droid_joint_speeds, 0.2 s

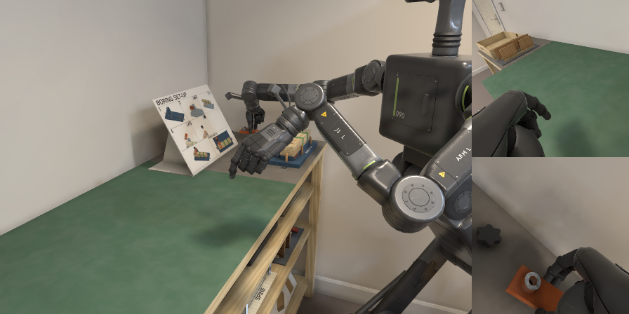R joints 12 72 0 62 32 -94 94, 277 -786 52, 0 0 -100, -52 -85 0, 34, tips 15 21 124, 23 70 125, 7 70 125, -10 42 56, -22 42 51. L joints 55 13 -47 105 15 -99 82, 546 26 174, 23 -33 -91, -90 -43 -7, 44, tips 14 -6 125, 15 -87 125, 6 -44 74, -10 -40 66, -21 -39 59. Torso joints 320. Base. Camera 787 837 498, -24 -91 -32, -97 26 0

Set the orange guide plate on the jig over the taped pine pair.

[-0.33, 0.11, 0.20, 0.22, 0.15, 0.12, -0.15, 0.80, 0.000, 0.000, 0.000, 0.000, 0.000, 0.000, 0.000, 0.000, 0.000, 0.000, 0.000, 0.000, 0.000, 0.000, 0.000, 0.00, 0.00, 0.00, 0.00, 0.00, 0.00, 0.00, 0.54, 0.000, 0.000, 0.000, 0.000, 0.000, 0.000, 0.000, 0.000, 0.000, 0.000, 0.000, 0.000, 0.000, 0.000, 0.000, 0.000, 0.000, 0.000, 0.00]
